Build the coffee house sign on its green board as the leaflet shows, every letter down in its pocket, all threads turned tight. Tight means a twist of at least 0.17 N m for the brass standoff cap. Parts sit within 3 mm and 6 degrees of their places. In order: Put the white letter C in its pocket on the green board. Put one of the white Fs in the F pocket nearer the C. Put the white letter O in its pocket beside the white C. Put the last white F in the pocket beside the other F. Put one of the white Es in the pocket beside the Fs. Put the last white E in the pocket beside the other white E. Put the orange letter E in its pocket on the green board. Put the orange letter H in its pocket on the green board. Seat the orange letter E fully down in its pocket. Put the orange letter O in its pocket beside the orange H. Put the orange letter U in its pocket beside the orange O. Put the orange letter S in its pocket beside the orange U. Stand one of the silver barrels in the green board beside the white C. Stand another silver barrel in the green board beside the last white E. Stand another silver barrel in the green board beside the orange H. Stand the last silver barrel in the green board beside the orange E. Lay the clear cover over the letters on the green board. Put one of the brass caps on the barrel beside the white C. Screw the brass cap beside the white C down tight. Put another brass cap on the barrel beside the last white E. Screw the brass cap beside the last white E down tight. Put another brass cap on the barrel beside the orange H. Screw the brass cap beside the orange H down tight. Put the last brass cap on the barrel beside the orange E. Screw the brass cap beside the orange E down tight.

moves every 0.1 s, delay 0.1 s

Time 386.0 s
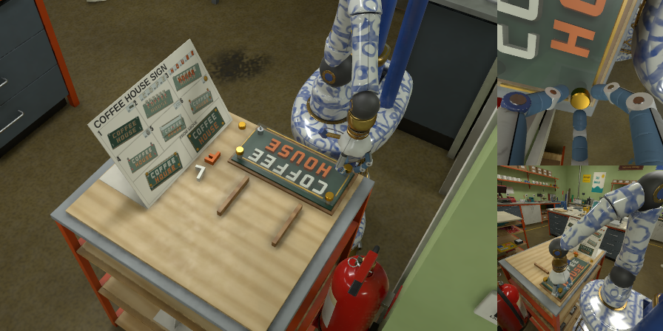C551 R577783477500600500566500575032t500476646i521512646m479511646e574671541

R500500500500463500500
R500499500500479500500
R500500500500487500500
R500500500500489500500
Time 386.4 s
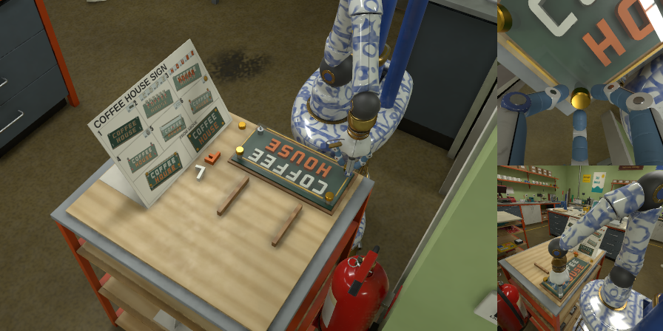C551 R577783477500600500523500597032t500476646i521512646m479511646e575671541

R500500500500490500500
R500499500500493500500
hold
hold
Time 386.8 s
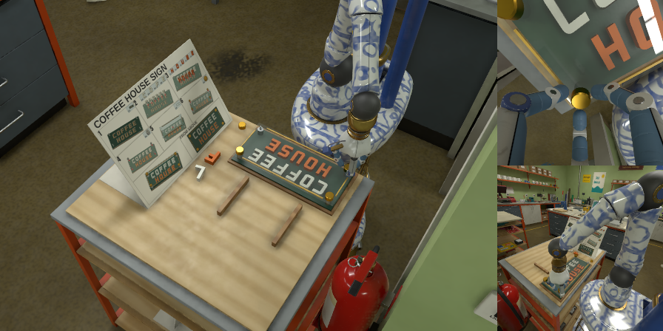C551 R577783477500600500510500599032t500476646i521512646m479511646e575671541

R500500501500501500500i499500500m501500500
R499501501500502500500t500504500i496498500m504498500
R499501500500503500500
R500500500500505500500t500504500i496498500m504498500
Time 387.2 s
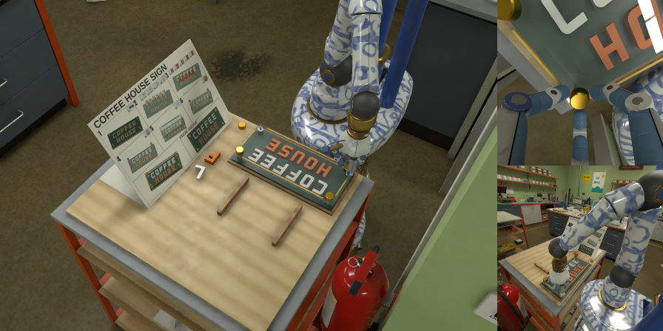C551 R577783477500600500512500599028t500478646i519511647m481511646e574671541

R500499500500513500500t500504500i496498500m504498500
R500499500500524500500t500504500i496498500m504498500
R500500500500538500500t500501500i497499499m503498499
R500500500500548500500t500506497i491496495m508494495
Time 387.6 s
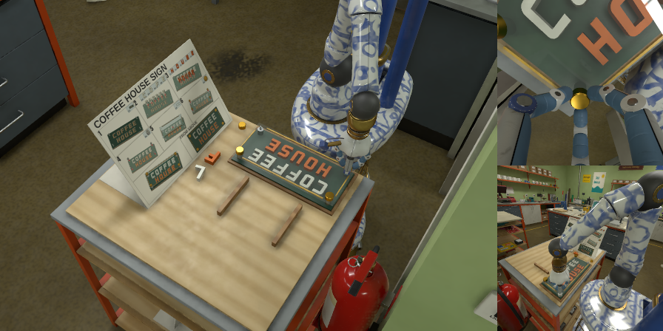C551 R577783477500600500539500592022t500481647i517509647m484510647e574671541

R500500500500553500500t500510494i485492491m514490491
R500500500500554500500t500512494i484492491m515489491
R500500500501554500500
R500499500501554500500
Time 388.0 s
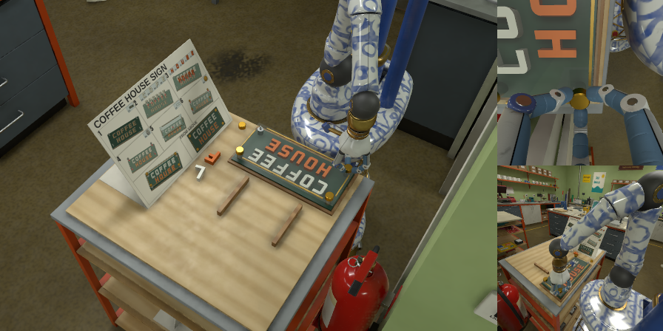C551 R577783477500600500593500537020t500482646i515508646m485509646e574671542

R500499500500554501500
R500500500500555501500
R500500500500554500500
R500499500500554500500
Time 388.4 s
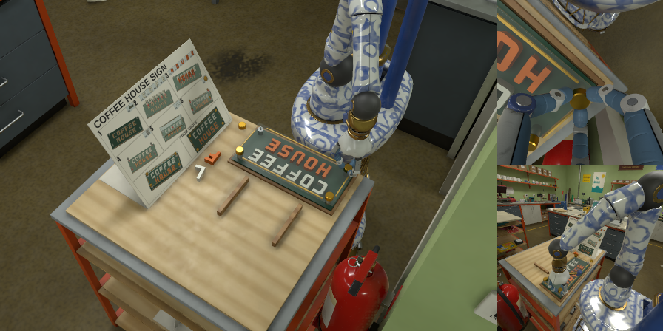C551 R577784477499600500590501457019t500482646i515508646m485509646e574671541

R499499501500554500500
R500500500500554500500
R500499500500555500500
R500499501500554499500
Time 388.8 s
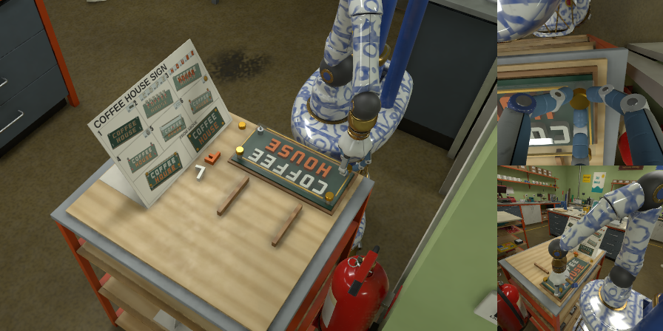C551 R577784477499600500530500405019t500482646i515508646m485509646e574671541

R500500501500554499500
R500500501501554500500
R500499500501554500500
R500499500500554500500
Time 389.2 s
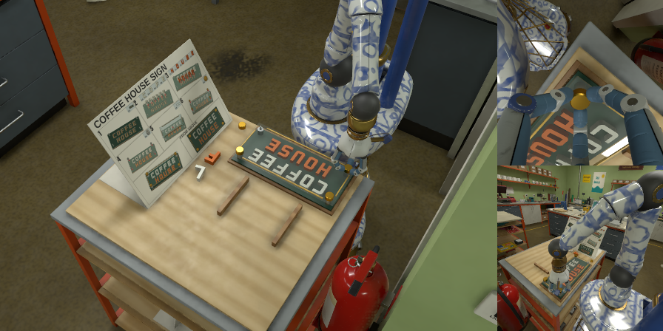C551 R577784477500600501451501413019t500482646i515508646m485509646e575671541

R500500501500554500500i484494492m514489491
R500500501500554500500
R500499500500554501500
R500499501500554501500
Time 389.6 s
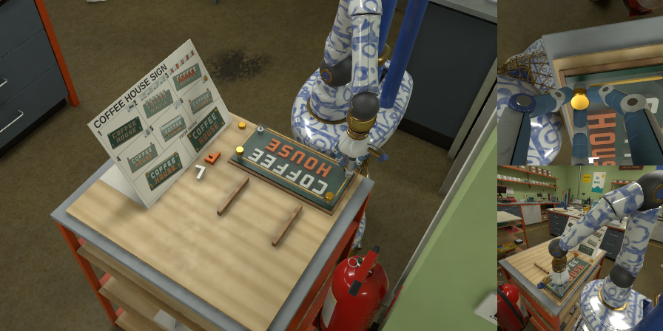C551 R577784477500600500403500477019t500482646i515508646m485509646e574671541

R500500501500554500500
R500500500500554500500
R500499500500554500500
R500499500500554500500
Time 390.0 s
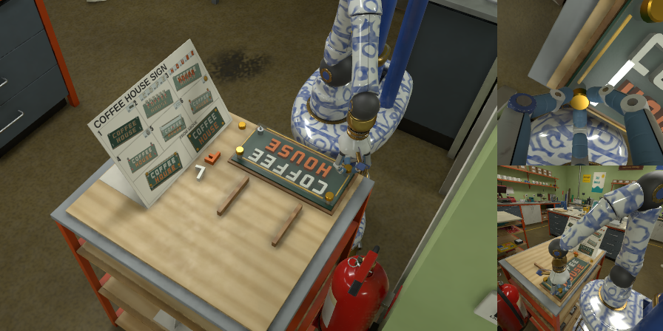C551 R577784477500600500416500555019t500482646i515509646m485509646e574671541

R500500500500554500500
R501500500501551500500
R500499500501535500500
R500501501501518500500e508500499
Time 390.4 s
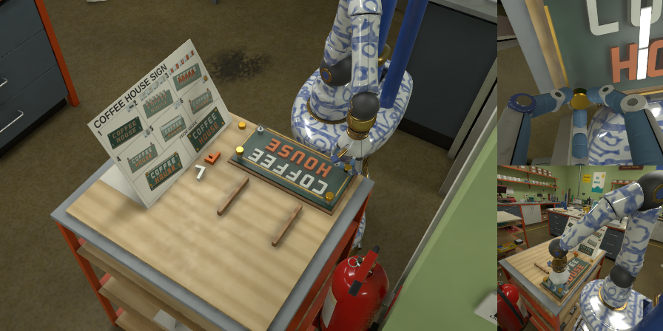C551 R577784477500600501478500597019t500482646i515509646m484509646e574671541

R500502501501511500500e520501498
R501500500500511500500e525501500
R501499500499511501500e522501503
R500500500499509501500
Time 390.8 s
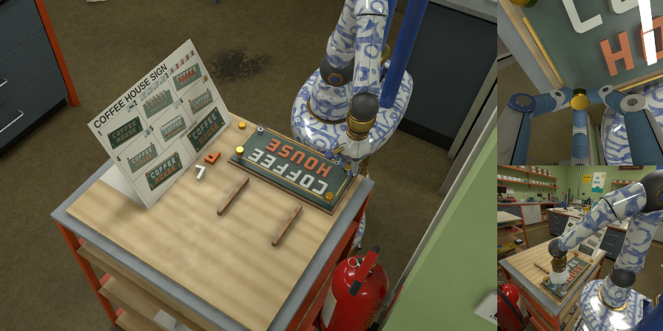C551 R577784477501600501495500600019t500482646i515509646m485508646e580671540

R500500500500509500500
hold
hold
Rt500509496i488494494m512492493e507501499
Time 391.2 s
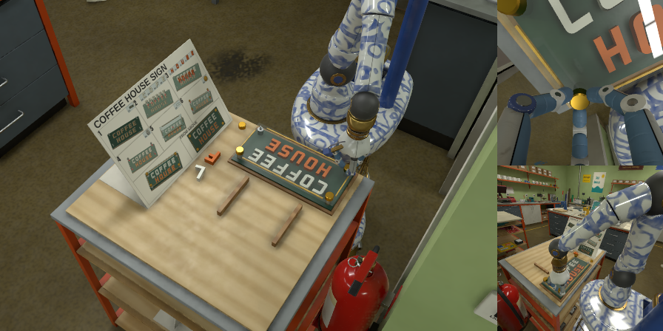C551 R577784477500600500505500600019t500482646i515509646m484508646e585671541

R500500500500496500500t500503499i495498498m505497498e510502499
R500500500500486500500t500499500i501500500m499500500e510502500
R500500500500475500500t500499500i501501500m499500500e509502500
R500500500500463500500t500498500i502501500m499501500e497499500
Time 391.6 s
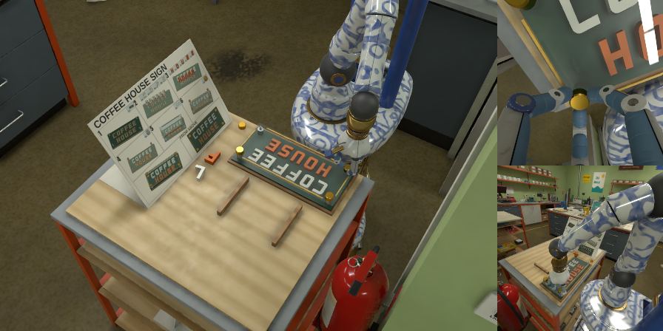C551 R577783477500600500490500600022t500480646i516510646m483509646e588672541

R500500500500453500500t500498500i502500500m499501500
R500500500500449500500t500498500i502500500m498502500
R500499500499449500500i502501500
R500499500499449499500t500499500i502501500m498501500
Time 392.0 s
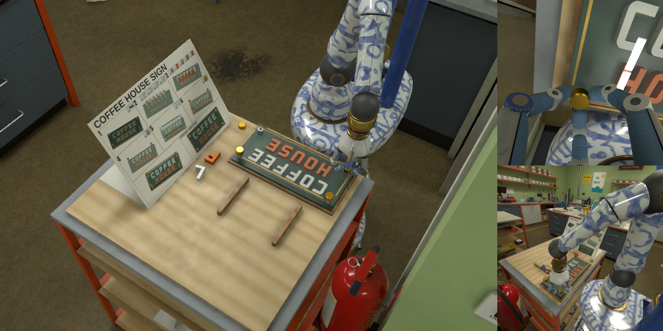C551 R577784477500600500428500569027t500478646i518510646m481510646e583671541

R500500500500449499500t500499500i502501500m499501500
R500500500500449500500t500499500m499501500
R500500500499449500500i501501500
R500500500499448500500t500499500
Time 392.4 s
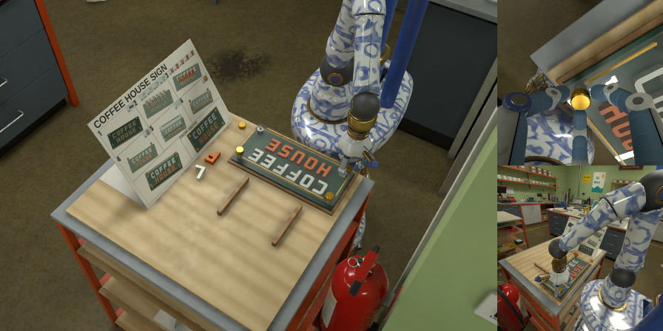C551 R577784477500600500400500499030t500477646i520511646m480511646e577671541

R500500500500448500500
R500499500500448500500
R500499500500449499500
R500500500500449499500
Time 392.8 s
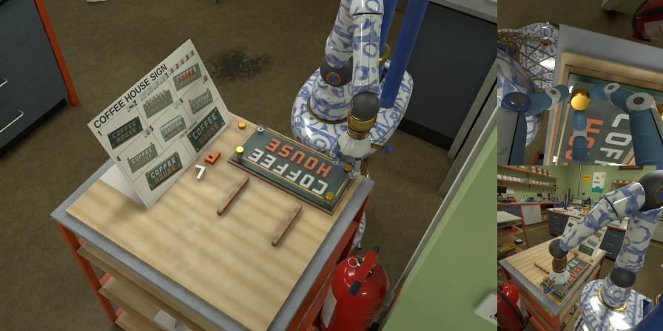C551 R577783477500600500430500429031t500476646i520512646m480512646e576671541

R500500500499449500500
R500500500499449500500
R499500501500448500500
R500500500500448500500
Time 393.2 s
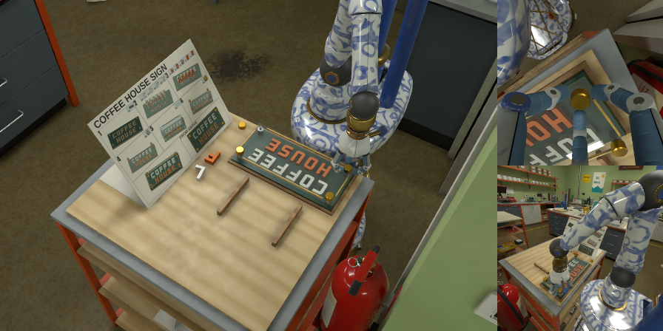C551 R577784477501600500500500400031t500476646i520512646m480512646e575671541

R500499500500450500500
R500499500500457500500
R500500500500467500500
R500500500500482500500
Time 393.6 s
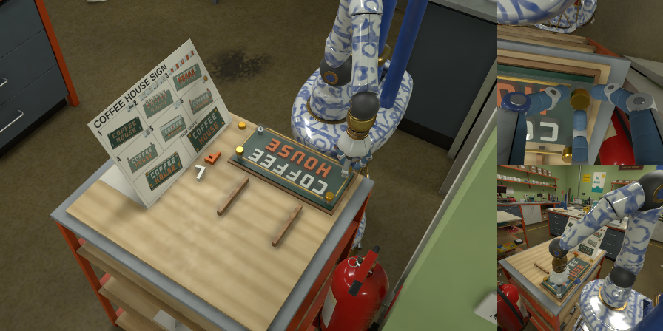C551 R577783477501600500564500423031t500476646i520512646m480512646e575671541

hold
hold
R500500499t500502500i498499500m502499500
R499500499500502500500t500504500i496498500m504498500
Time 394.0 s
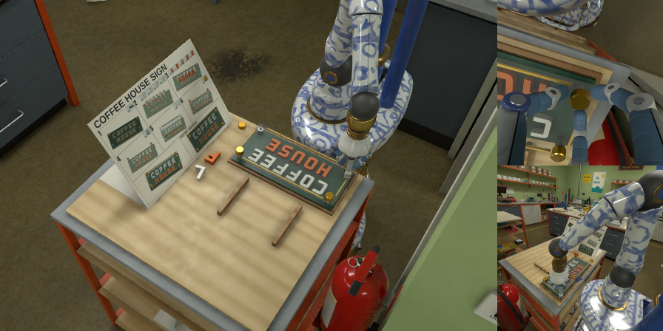C551 R577783477501600500571500430031t500476646i520512646m480511646e575671541

R499500499500503500500
R500500500500503500500t500504500i496497500m504498500
R500500500500503500500t500504500i496497500m504498500
R500499500500504500500t500499500i501500500m504498500
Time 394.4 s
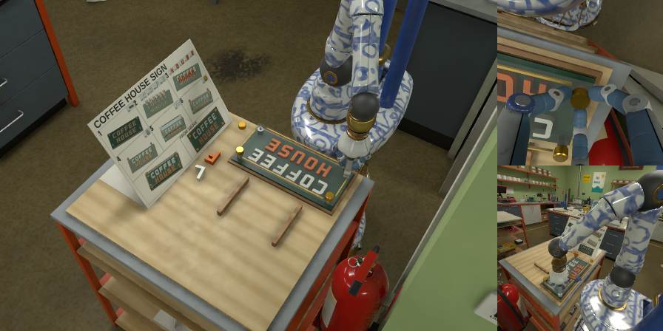C551 R577784477501600500569500427023t500480646i517510647m484509647e576671541

R500499500500510500500t500504498i494496497m506497497
R500500500500518500500t500513494i482490490m516490490
R500500500500529500500t500517492i478488487m519488487
R500500500500539500500i479490488
